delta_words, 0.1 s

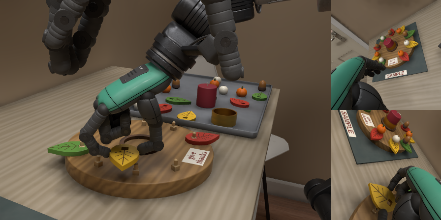R -46 231 457, 0 100 -1, -97 0 -25, 23, tips 16 21 107, 17 73 108, 6 45 62, -10 43 56, -22 42 51. L -6 50 261, 0 100 0, 100 0 -7, 96, tips 15 12 123, 21 -106 124, 4 -106 125, -13 -107 122, -28 -104 102. Base. Camera 282, 2 32 95, 100 -6 0

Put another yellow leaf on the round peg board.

R right 4 down 2 near 2 tipaway 0 close 15t500506498i500494498m500500500r500500500l501500501 L right 0 B500500500
